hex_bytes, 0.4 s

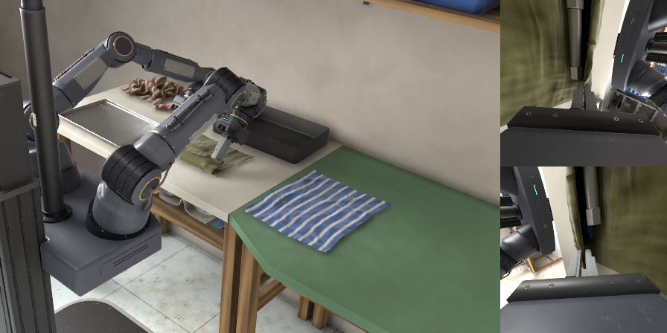R -44 879 1629, -45 71 -55, 45 71 55, 7. L -198 878 1755, -45 71 -54, -45 -70 -55, 2. Base. Camera 919, 3 49 87, 100 -7 0

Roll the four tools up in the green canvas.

7F87F17FD807814813D518088047F97E581C7F2D5E800800800
